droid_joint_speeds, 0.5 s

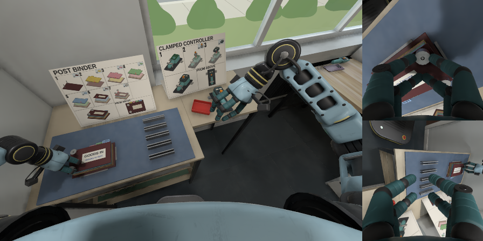R joints 45 53 -35 115 -77 96 124, 390 -145 275, -19 54 -82, -27 78 57, 19, tips 19 -18 131, 19 18 131, -19 18 131, -19 -18 131. L joints 7 107 -53 119 84 -38 -90, 299 446 68, 8 -3 -100, 38 92 0, 18, tips 19 17 130, 19 -17 131, -19 -6 127, -19 6 127. Torso joints 821. Base. Camera 124 -2 650, 54 -3 -84, -5 -100 0

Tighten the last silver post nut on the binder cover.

[0.00, 0.00, 0.00, 0.00, 0.00, 0.00, 0.00, 0.83, 0.000, 0.000, 0.000, 0.000, 0.000, 0.000, 0.000, 0.000, 0.000, 0.000, 0.000, 0.000, -0.02, 0.01, 0.01, 0.01, 0.17, -0.10, -2.08, 0.97, 0.000, 0.000, 0.000, 0.000, 0.000, 0.000, 0.000, 0.000, 0.000, 0.000, 0.000, 0.000, 0.000, 0.000, 0.000, 0.000]
